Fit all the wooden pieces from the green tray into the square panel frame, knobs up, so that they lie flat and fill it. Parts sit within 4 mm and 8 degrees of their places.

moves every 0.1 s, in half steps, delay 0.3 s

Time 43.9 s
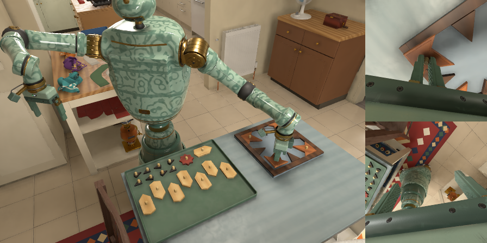C539 R365643434499600500403499526110e323586490 L592704428499600499536502593011e567660492

hold
hold
hold
L497504494
hold
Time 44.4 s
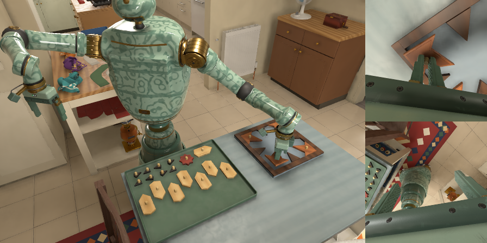C539 R365643434499600500403499526110e323586490 L593705430499600500535501594011e566661494

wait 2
L500514496
L500524496
L500526496500500498500
L500522498
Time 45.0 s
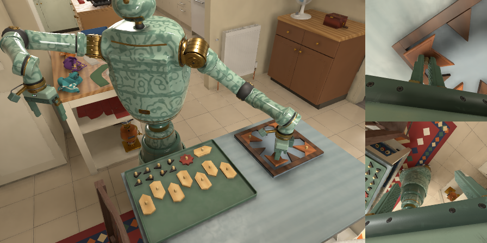C539 R365643434499600500403499526110e323586490 L593706430499600500535501594011e565661494

L500520498
L498520496
L497514494
L497510494
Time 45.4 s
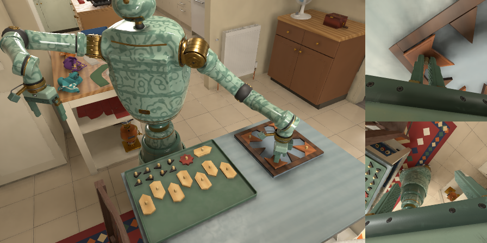C539 R365643434499600500403499526110e323586490 L593710430500600499535501594011e564663493

hold
hold
hold
L500504496500500502513
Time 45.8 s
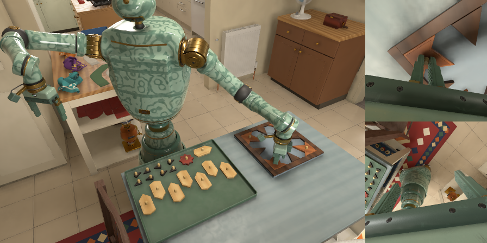C539 R365643434499600500403499526110e323586490 L593712429500600499535500594011e563664493

hold
L500502496500500500500
hold
L498492496
L494474497
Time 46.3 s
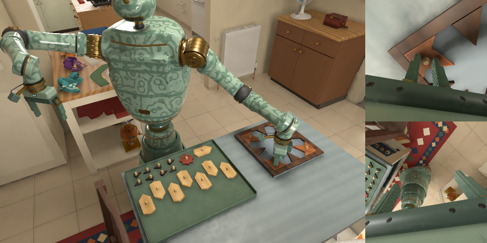C539 R365643434499600500403499526110e323586490 L593712429499600499535501594024e563664493

L475466489500502500500e506490521
L441472476e502496518
L412484465500504500503e499500512
L397496461500506502500e501500506
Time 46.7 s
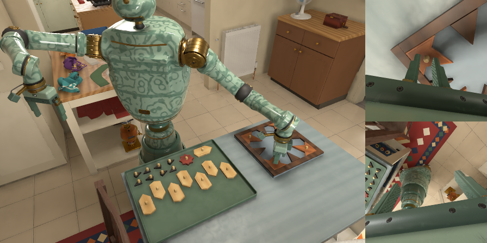C539 R365643434499600500403499526110e323586490 L592708429500600499535501594024e564663493

L391502460500506502500e498502498
L387506458500506502500e497502490
L385504458500506502500e498502482
L385504458500506502500e497502474
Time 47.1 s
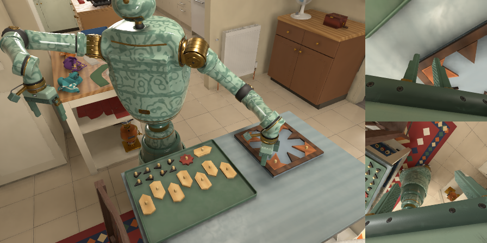C539 R364643434499600500403499526110e323586490 L576705424501600499538501593027e564663492

L385504458500506504500e493504469
L387504456500506504500e488506461
L385504458500506502500e483508456
L385504458498506502500e477510452
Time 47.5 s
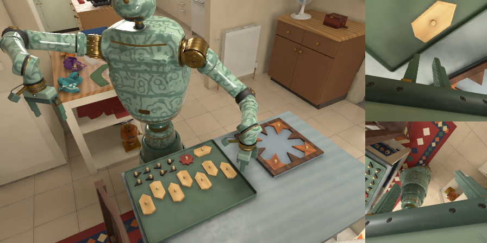C539 R365643434499600500403499526110e323586490 L551705415501600500542500591027e564663484

L385504458498506504500e468512451
L385504458500506504500e458514450
L385504458500506502500e450514449
L385504458500506502500e444514450
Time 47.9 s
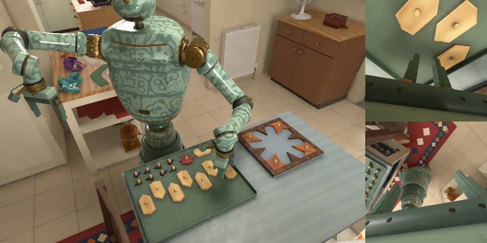C539 R365643434499600500403499526110e323586490 L528705408501600500546500589027e559665470

L385504458500506502500e450504447
L387504458498506502500e452496445
L389504458498506502500e444496452
L389506460e431500457
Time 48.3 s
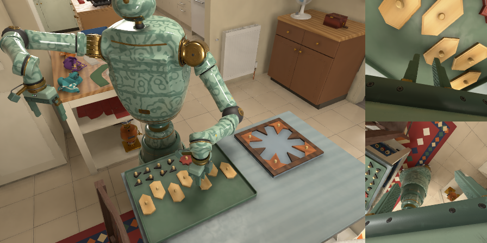C539 R365643434499600500403499526110e323586490 L505705400500600501549499587027e545668456

L389506458500504500500e421500462
L389506458500506500500e416496467
L389506456498508500500
L393506457498506502500
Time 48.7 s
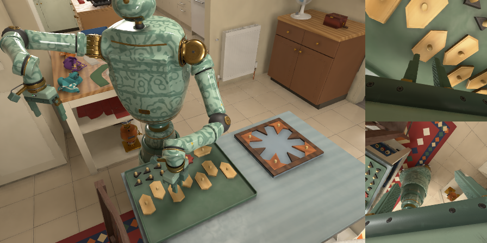C539 R365643434499600500403499526110e323586490 L482705392500600501552500585027e529668444

L411516463498504502500e430492488
L437528473498504500500e450500501
L462530482498504500500e477508507
L483518488e499510510
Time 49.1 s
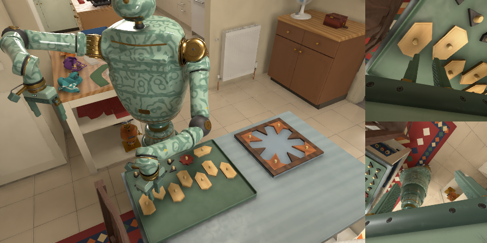C539 R364643434499600500403499526110e323586490 L462705386500600501556499583027e508665435

hold
hold
hold
hold
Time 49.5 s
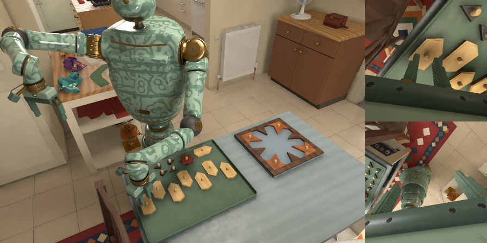C539 R365643434499600500403499526110e323586490 L453709383500600501558500582027e499663434

L497508494
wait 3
L498520496
L498532496
L500534496
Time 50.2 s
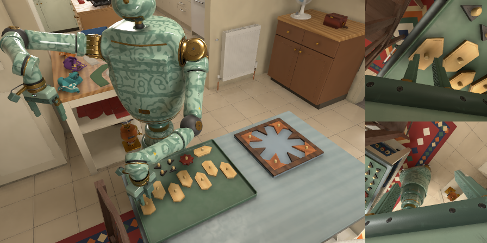C539 R364643434499600500403499526110e323586490 L454709383500600500558500582027e499664434

L497526494
L497518494
hold
hold
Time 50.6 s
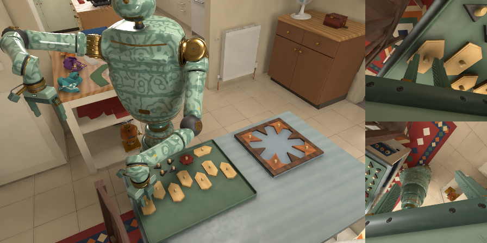C539 R364643434499600500403499526110e323586490 L454713383500600500558500582027e499664435

L497506494500500500473
hold
hold
hold
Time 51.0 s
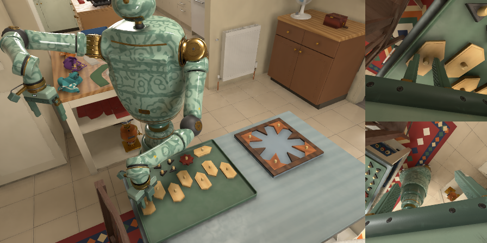C539 R364643434499600500403499526110e323586490 L454714383500600500558500582027e499664435

L497502494
L499486494
L503466494
L526454495
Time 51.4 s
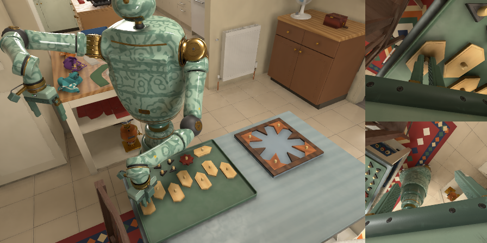C539 R364643434499600500403499526110e323586490 L454714383500600500558500582011e499664435

L554456498502502500500
L585474501502504500500
L603492503502506500500
L612502508502508500500
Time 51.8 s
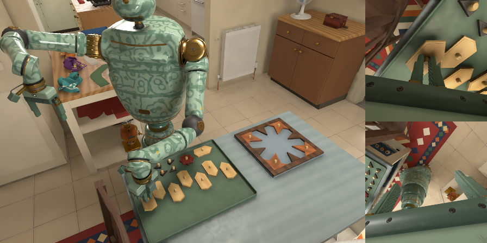C539 R364643434499600500403499526110e323586490 L457706383499600499558501581011e501664435

L614506512502508500500
L614506514502508498500
L612506516502508498500e602502547
L611506518500508500500e598500554
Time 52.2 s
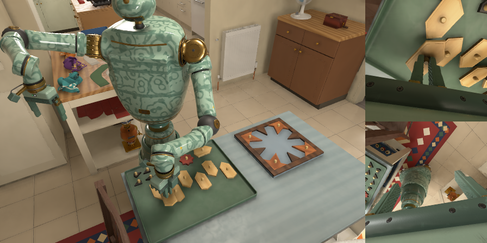C539 R365643434499600500403499526110e323586490 L478702385499600499562501578011e517667438

L613506520500508500500e597494560
L613506522502510500500e595488562
L611506524502508500500e590484565
L610506528502508498500e586482571
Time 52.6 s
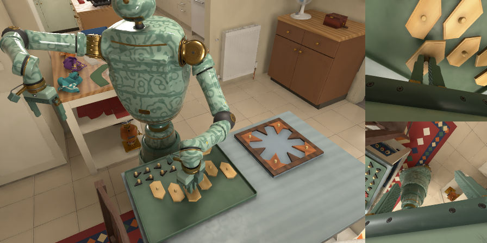C539 R364643434499600500403499526110e323586490 L501703390499600499566501575011e535668446

L610504530500508498500e581480576
L608504532500508498500e573480579
L608504534500508500500e563480582
L607504539502508500500e553482583
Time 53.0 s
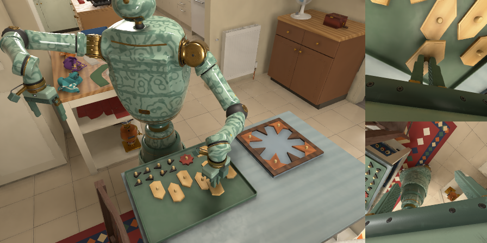C539 R365643434499600500403499526110e323586490 L524703396499600500571501570011e550666457

L607504541502506498500e543486582
L605506543502506498500e535490581
L604506545502508498500e525492580
L602506549502508498500e517496579
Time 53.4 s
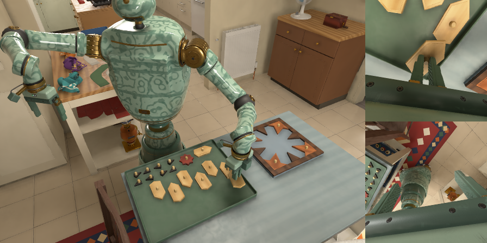C539 R365643434499600500403499526110e323586490 L544702403498600499575502566011e560663469

L602504553502508498500e510498575
L601506555502506498500e506500570
L601506557502506498500e501502564
L599506560502508498500e498502559
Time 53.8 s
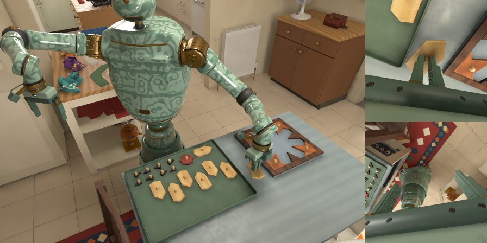C539 R365643434499600500403499526110e323586490 L568702414498600499579502561011e564662481

L595506560502508500500e498502553
L589508559502506500500e497502545
L579512556502506498500e494502539
L559518546502504498500e491506531
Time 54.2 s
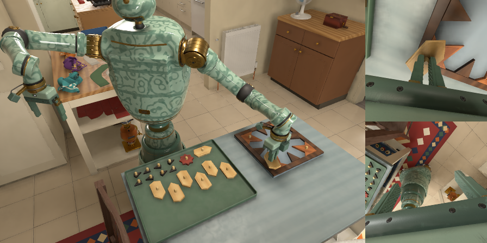C539 R365643434499600500403499526110e323586490 L588702426499600499583502556011e565662490

L540522532
L520520514502500500500
L506512503
hold
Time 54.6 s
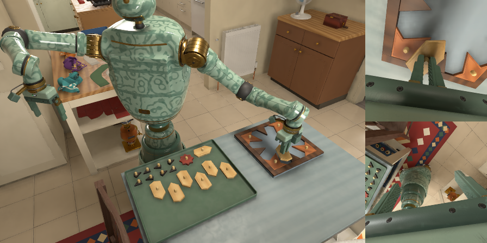C539 R365643434499600500403499526110e323586490 L603704437499600499585502553011e565662495

L498504498500500500500
L498506498
L500516498
L500526496
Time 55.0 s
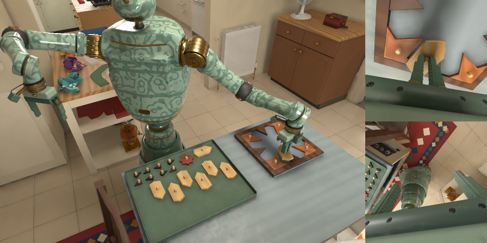C539 R365643434499600500403499526110e323586490 L605705438499600500585501553011e565662495

L498528496
L498524498
L500520498
L500518496
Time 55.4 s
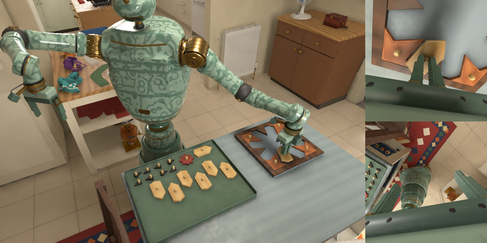C539 R365643434499600500403499526110e323586490 L605709438499600500585501553011e564663495

L500514496
L500510496
hold
hold
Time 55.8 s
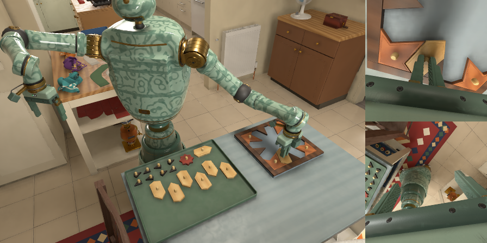C539 R365643434499600500403499526110e323586490 L605712438499600500585501553011e562665494

hold
L498506496500500500513
hold
hold
hold
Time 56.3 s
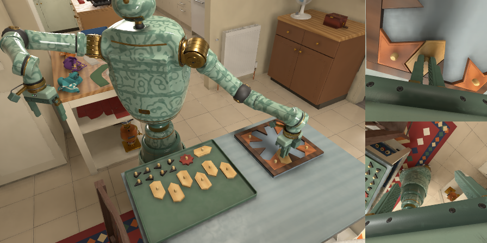C539 R364643434499600500403499526110e323586490 L605712438499600500585501553011e562665494

L500492498
L498474496
L479464490
L448468486
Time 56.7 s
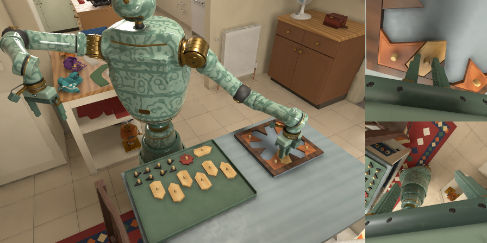C539 R365643434499600500403499526110e323586490 L604713438499600500585501553024e562665494

L419480479500500502503e490506533
L401492475e485510532
L392502472e487510530
L390506472e491506525
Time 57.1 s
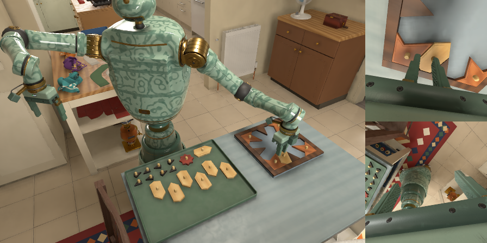C539 R365643434499600500403499526110e323586490 L597705436500600499585501553024e563663496

L388504472e494502519
L388504472e497500512
L388504472e498500502
L386504470e499502494
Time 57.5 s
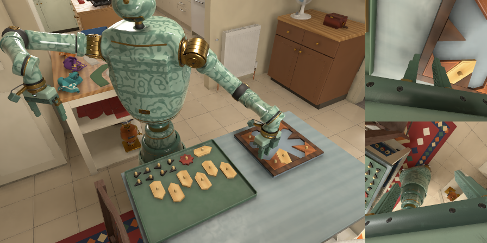C539 R365643434499600500403499526110e323586490 L576705431500600500585501553027e561665498

L386504470500500502500e500502486
L386504470e500502478
L386502470e499502470
L386502470e494502462
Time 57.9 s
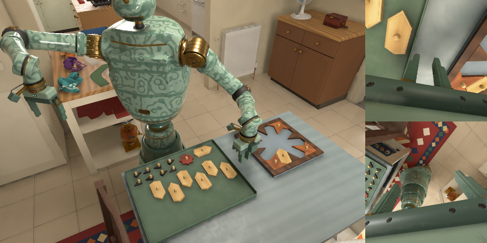C539 R365643434499600500403499526110e323586490 L553705427500600500585500553027e562665495

L386504472e489506455
L386504470500502502500e480510450
L386504470e472512447
L386502470e464512446
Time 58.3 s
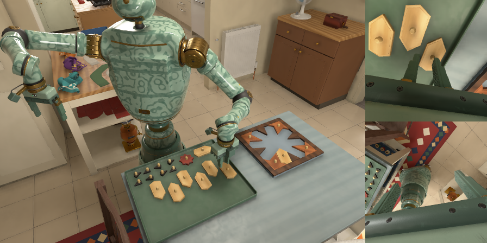C539 R365643434499600500403499526110e323586490 L531705421501600500585499553027e561666484

L390504474
L395506475e468502445
L413514477e472504461
L438526483
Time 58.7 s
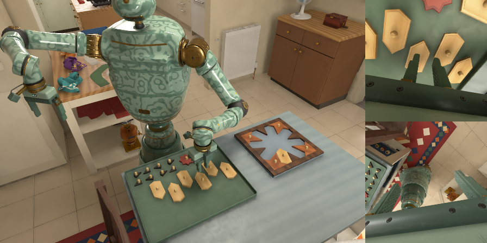C539 R365643434499600500403499526110e323585490 L508705416501600501585499552027e553669469

L463526490
L483516494
hold
hold
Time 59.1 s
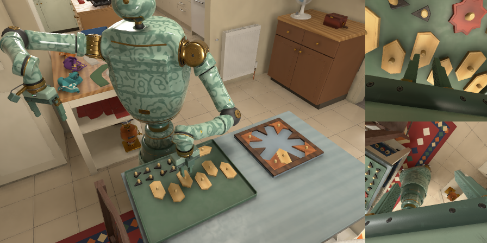C539 R364643434499600500403499526110e323586490 L492708413500600501585499553027e543671458

hold
L500518496
L502530496
L502532496
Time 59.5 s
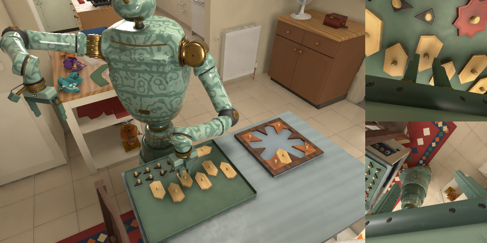C539 R365643434499600500403499526110e323586490 L492709413500600500585500553027e541672458

L502524496
L500516496
hold
hold
